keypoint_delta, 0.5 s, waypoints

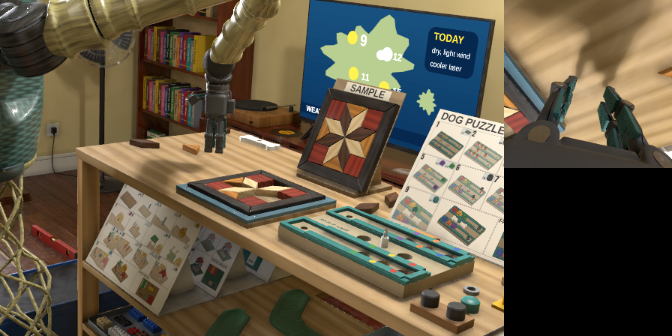R -70 508 1946, 1 100 -1, 7 1 100, 49. Base. Camera 1486, 2 28 96, 100 -7 0

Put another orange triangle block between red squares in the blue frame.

R448500639460502517536500486 B500500500
